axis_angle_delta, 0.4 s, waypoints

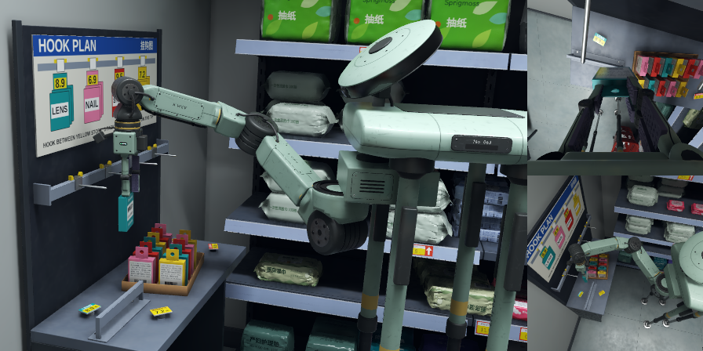R 755 -103 330, -1 0 -100, -1 -100 0, 35. Base. Camera 394 1345 720, 1 -97 -23, -100 -2 5

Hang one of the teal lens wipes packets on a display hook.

position: 2.1 4.3 0.7; rotation: 0.03 -0.02 -1.00 12.5; gripper: 3.1
base: 0.0 0.0 0.0
